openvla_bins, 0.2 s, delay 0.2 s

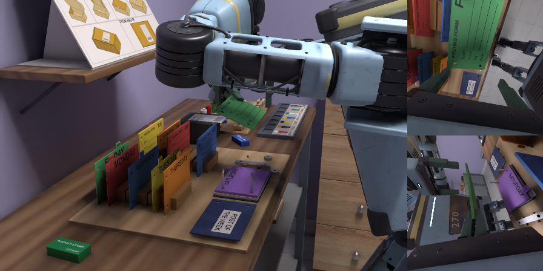R 91 -95 1281, 34 51 -79, -34 85 40, 4. L 92 -83 1118, 0 95 31, 95 9 -30, 110. Base. Camera 1357, 0 -95 -31

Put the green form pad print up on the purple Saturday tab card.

130 132 117 120 136 103 0 128 128 128 128 128 128 254 128 128 128
